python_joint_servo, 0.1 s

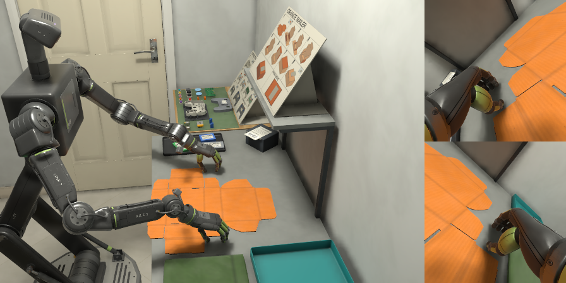R joints 31 35 -40 76 26 -39 25, 606 -270 787, 20 1 -98, 97 12 20, 36, tips 15 21 125, 21 72 125, 4 72 125, -12 73 122, -28 74 109. L joints 33 24 -45 78 11 -47 39, 603 153 784, 20 -3 -98, -97 11 -20, 35, tips 15 -22 125, 21 -72 125, 4 -72 125, -12 -73 122, -28 -74 109. Torso joints 461. Base. Camera 573 -1377 1850, 2 86 -52, 100 -3 -1
right.servo_j([0.536, 0.619, -0.691, 1.335, 0.455, -0.674, 0.432])
right.gripper.move(0.036)
right.move_thumb(0.015, 0.021, 0.125)
right.move_index(0.021, 0.072, 0.125)
right.move_middle(0.004, 0.072, 0.125)
right.move_ring(-0.012, 0.073, 0.122)
right.move_little(-0.028, 0.074, 0.109)
left.servo_j([0.570, 0.420, -0.791, 1.366, 0.186, -0.814, 0.680])
left.gripper.move(0.035)
left.move_thumb(0.015, -0.022, 0.125)
left.move_index(0.021, -0.072, 0.125)
left.move_middle(0.004, -0.072, 0.125)
left.move_ring(-0.012, -0.073, 0.122)
left.move_little(-0.028, -0.074, 0.109)
torso.move(0.461)
base.move(0.000, 0.000, 0.000)

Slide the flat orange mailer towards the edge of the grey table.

right.servo_j([0.535, 0.615, -0.692, 1.329, 0.451, -0.670, 0.432])
right.move_thumb(0.015, 0.021, 0.124)
right.move_little(-0.028, 0.075, 0.110)
left.servo_j([0.569, 0.417, -0.792, 1.357, 0.183, -0.806, 0.680])
left.move_little(-0.028, -0.075, 0.109)
